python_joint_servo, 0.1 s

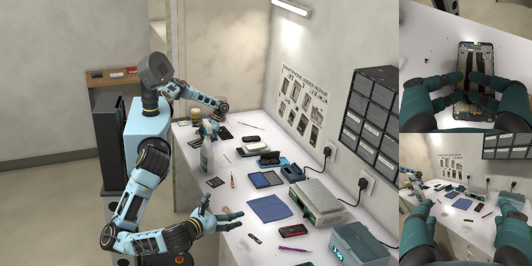R joints -32 24 71 126 125 -90 37, 298 -375 292, 66 73 -20, 74 -67 -2, 112, tips 19 -66 131, 19 66 131, -19 66 131, -19 -66 131. L joints 54 80 -83 70 -71 93 111, 288 506 13, -46 -34 -82, -59 81 0, 6, tips 19 12 109, 19 -11 109, -19 -11 109, -19 12 109. Torso joints 653. Base. Camera 187 -1252 1087, 4 86 -50, 100 -4 0
right.servo_j([-0.562, 0.423, 1.244, 2.204, 2.184, -1.574, 0.654])
right.gripper.move(0.112)
right.move_thumb(0.019, -0.066, 0.131)
right.move_index(0.019, 0.066, 0.131)
right.move_middle(-0.019, 0.066, 0.131)
right.move_ring(-0.019, -0.066, 0.131)
left.servo_j([0.938, 1.396, -1.448, 1.222, -1.248, 1.626, 1.945])
left.gripper.move(0.006)
left.move_thumb(0.019, 0.012, 0.109)
left.move_index(0.019, -0.011, 0.109)
left.move_middle(-0.019, -0.011, 0.109)
left.move_ring(-0.019, 0.012, 0.109)
torso.move(0.653)
base.move(0.000, 0.000, 0.000)

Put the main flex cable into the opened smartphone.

left.servo_j([0.965, 1.427, -1.435, 1.288, -1.291, 1.671, 1.924])
left.gripper.move(0.007)
left.move_thumb(0.019, 0.011, 0.110)
left.move_ring(-0.019, 0.013, 0.110)
